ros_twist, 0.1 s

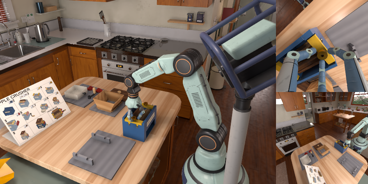R 401 -188 1075, -1 0 -100, 98 18 -1, 37, tips 0 -27 146, 22 13 146, -23 14 146. Base. Camera 194 823 1845, 15 -85 -50, -99 -17 -1

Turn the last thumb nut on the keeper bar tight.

twist: {linear: {x: 0.000, y: 0.000, z: 0.000}, angular: {x: 0.01, y: 0.03, z: 2.23}}
gripper: {position: 0.037}
thumb: {thumb_x: 0.000, thumb_y: 0.000, thumb_z: 0.000}
index: {index_x: 0.000, index_y: 0.000, index_z: 0.000}
middle: {middle_x: 0.000, middle_y: 0.000, middle_z: 0.000}
cmd_vel: {linear: {x: 0.000, y: 0.000}, angular: {z: 0.00}}
